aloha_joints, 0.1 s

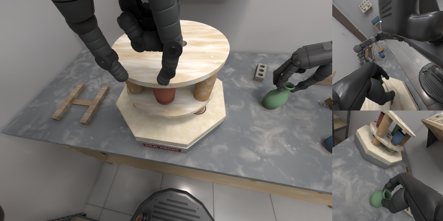R joints 118 61 -80 90 119 -79 -44, 558 -268 90, 1 0 -100, 26 97 0, 17, tips 14 29 125, 24 59 126, 6 61 125, -10 40 59, -21 40 53. L joints 147 43 -75 108 141 -80 -9, 351 69 277, -5 0 -100, 0 100 0, 21, tips 15 -21 124, 15 -72 126, 7 -44 74, -10 -40 66, -22 -39 59. Torso joints 81. Base. Camera 250 16 361, 54 16 -83, 18 -98 -7
[2.561, 0.750, -1.304, 1.882, 2.459, -1.395, -0.149, 0.22, 0.015, -0.021, 0.124, 0.015, -0.072, 0.126, 0.007, -0.044, 0.074, -0.010, -0.040, 0.066, -0.022, -0.039, 0.059, 2.054, 1.064, -1.393, 1.574, 2.079, -1.387, -0.760, 0.17, 0.014, 0.029, 0.125, 0.024, 0.059, 0.126, 0.006, 0.061, 0.125, -0.010, 0.040, 0.059, -0.021, 0.040, 0.053, 0.081, 0.000, 0.000, 0.000]

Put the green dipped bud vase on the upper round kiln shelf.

[2.563, 0.750, -1.303, 1.882, 2.460, -1.396, -0.149, 0.22, 0.015, -0.022, 0.124, 0.015, -0.072, 0.126, 0.007, -0.044, 0.074, -0.010, -0.041, 0.066, -0.021, -0.039, 0.059, 2.110, 1.039, -1.397, 1.546, 2.097, -1.425, -0.737, 0.02, 0.017, 0.040, 0.122, 0.023, 0.054, 0.125, 0.006, 0.057, 0.124, -0.010, 0.041, 0.057, -0.021, 0.041, 0.052, 0.081, 0.000, 0.000, 0.000]
